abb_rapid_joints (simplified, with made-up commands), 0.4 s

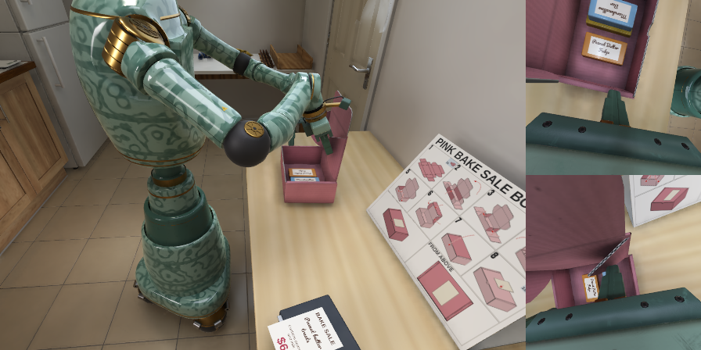R joints 61 37 -65 105 75 -105 96, 534 -177 180, 42 -1 -91, -7 -100 -2, 0. L joints 58 25 -72 87 95 -84 -15, 464 40 90, -3 -38 -93, -100 8 0, 0. Torso joints 376. Base. Camera 257 -899 603, 9 82 -57, 100 -10 1
T_ROB_R: MoveAbsJ [60.6,36.9,-64.6,104.6,75.4,-104.7,95.7], v10, fine, tool0;
T_ROB_R: g_MoveTo 0.0;
T_ROB_L: MoveAbsJ [58.3,24.7,-72.1,86.8,95.3,-84.3,-15.5], v10, fine, tool0;
T_ROB_L: g_MoveTo 0.0;
Set_torso [375.6];
Set_base [0.0,0.0,0.0];

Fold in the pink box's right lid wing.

T_ROB_R: MoveAbsJ [63.7,30.1,-64.5,93.1,74.6,-103.3,90.7], v150, fine, tool0;
T_ROB_L: MoveAbsJ [57.8,24.1,-72.4,85.8,94.5,-83.8,-16.0], v20, fine, tool0;
